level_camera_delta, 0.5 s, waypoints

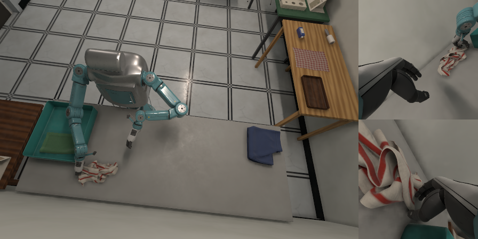R -661 1361 154, -32 95 4, -14 -1 -99, 40, tips 15 19 124, 21 74 126, 4 75 125. L -274 1193 311, -20 95 -24, 24 28 93, 45, tips 15 -17 125, 21 -76 126, 4 -76 125. Base. Camera 2195, 6 92 38, 100 -6 0

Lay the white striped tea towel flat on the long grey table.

R500518500493495495499t500500500i500499500m500500500 Lt500500500i500501500m500501500
